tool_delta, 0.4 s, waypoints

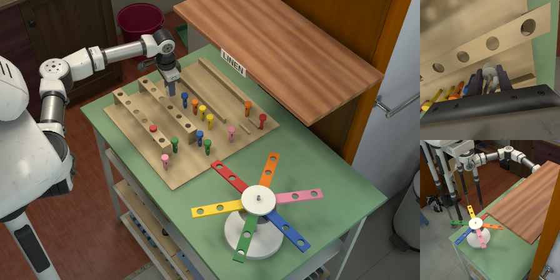R -134 1344 1337, 4 100 2, -45 0 89, 30. Camera 1411, 1 77 63, 100 -1 0

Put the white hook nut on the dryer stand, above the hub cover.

R488431422498482481470
